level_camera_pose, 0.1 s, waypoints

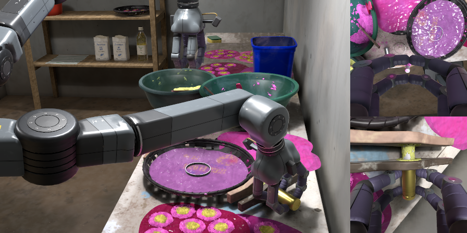R 243 606 907, 27 92 29, 75 -39 54, 24, tips 22 -21 175, 22 23 175, -22 22 175, -22 -22 175. L 29 370 1230, 0 100 0, -32 0 -95, 0, tips 22 9 156, 22 -7 155, -22 -7 156, -22 9 155. Camera 1380, -2 39 92, 100 4 0
R561652477527592529575461554024t500500500i500500500m500500500r500500500 L507592558500600500468500405000t500500500i500500500m500500500r500500500

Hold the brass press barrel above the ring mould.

R561651477528592529575461553010t500529485i500459479m500460479r500540479 Lt500498499i500502499m500502499r500498499
